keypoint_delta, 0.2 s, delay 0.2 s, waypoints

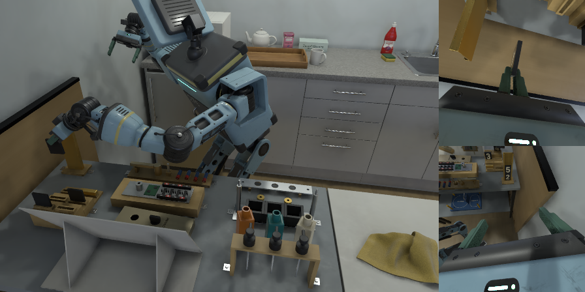R -465 472 1507, -27 64 -71, -96 -24 15, 110. L -578 591 939, -76 64 14, -18 0 -98, 7. Base. Camera 816, 0 55 84, 100 -1 0

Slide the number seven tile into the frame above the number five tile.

R500500500 L488442579508508507506508493 B500500500
